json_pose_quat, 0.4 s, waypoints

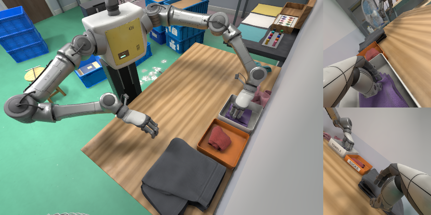R 583 -212 925, 36 16 -92, 84 37 39, 40, tips 14 23 134, 25 79 135, 7 79 135, -11 79 132. L 762 227 839, 2 -5 -100, -24 97 -5, 4, tips 17 -43 132, 25 -62 135, 6 -63 135, -11 -59 132. Base. Camera 955 -396 1601, -51 36 -78, 64 76 -7
{"right": {"position": [0.583, -0.212, 0.925], "rotation": [0.109, 0.536, 0.820, 0.167], "gripper": 0.040, "thumb": [0.014, 0.023, 0.134], "index": [0.025, 0.079, 0.135], "middle": [0.007, 0.079, 0.135], "ring": [-0.011, 0.079, 0.132]}, "left": {"position": [0.762, 0.227, 0.839], "rotation": [0.006, -0.122, 0.992, -0.025], "gripper": 0.004, "thumb": [0.017, -0.043, 0.132], "index": [0.025, -0.062, 0.135], "middle": [0.006, -0.063, 0.135], "ring": [-0.011, -0.059, 0.132]}, "base": [0.000, 0.000, 0.000]}

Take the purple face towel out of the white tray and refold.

{"right": {"position": [0.583, -0.211, 0.925], "thumb": [0.014, 0.022, 0.134]}, "left": {"position": [0.761, 0.226, 0.865], "gripper": 0.000, "thumb": [0.018, -0.054, 0.128], "index": [0.024, -0.055, 0.132], "middle": [0.006, -0.059, 0.133]}}
